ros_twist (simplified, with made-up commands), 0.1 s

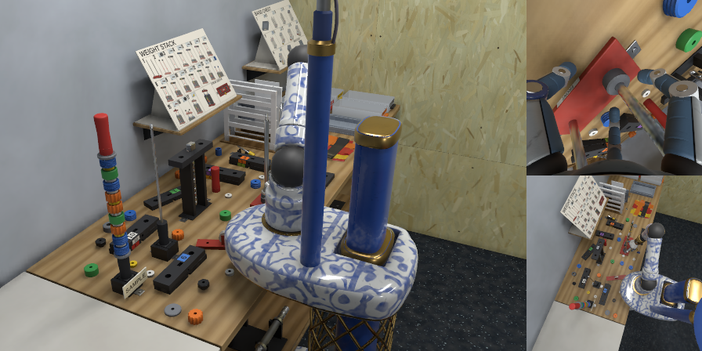R 270 -327 47, 45 21 -87, 84 23 49, 84, tips 0 -63 147, 38 22 146, -37 22 146. Base. Camera -401 1126 955, 39 -80 -46, -90 -44 0

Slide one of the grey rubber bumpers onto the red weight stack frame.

twist: {linear: {x: -0.046, y: -0.013, z: 0.112}, angular: {x: -0.05, y: 0.23, z: -0.01}}
gripper: {position: 0.090}
thumb: {thumb_x: 0.000, thumb_y: 0.112, thumb_z: 0.015}
index: {index_x: 0.000, index_y: 0.000, index_z: 0.000}
middle: {middle_x: 0.000, middle_y: 0.000, middle_z: 0.000}
cmd_vel: {linear: {x: 0.000, y: 0.000}, angular: {z: 0.00}}
